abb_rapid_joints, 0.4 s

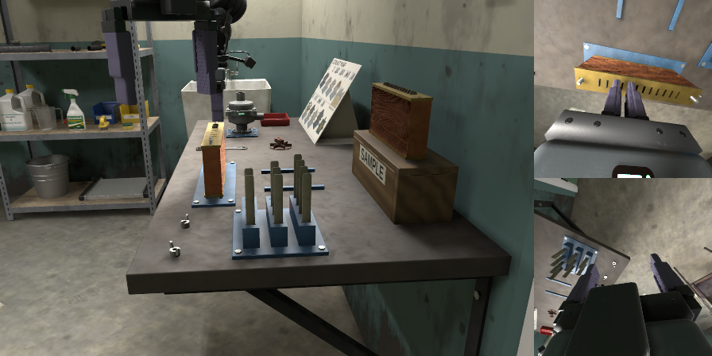R joints 16 -8 -32 86 7 -104 25, 463 2 314, 0 0 -100, 0 -100 0, 94. L joints 12 79 -106 115 5 -35 -40, 24 392 171, 0 0 -100, 77 -64 0, 12. Torso joints 760. Base. Camera 903 -254 374, -69 64 -33, 68 73 -2
T_ROB_R: MoveAbsJ [15.8,-7.9,-31.6,85.9,7.4,-103.6,25.2], vmax, fine, tool0;
T_ROB_R: g_MoveTo 94.0;
T_ROB_L: MoveAbsJ [11.8,79.5,-106.3,115.0,5.3,-35.3,-39.8], vmax, fine, tool0;
T_ROB_L: g_MoveTo 12.5;
Set_torso [760.1];
Set_base [0.0,0.0,0.0];

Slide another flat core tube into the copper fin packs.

T_ROB_L: MoveAbsJ [21.2,80.0,-96.9,118.3,-18.0,-36.6,-27.5], vmax, fine, tool0;
T_ROB_L: g_MoveTo 14.6;
Set_base [0.0,-0.1,0.0];
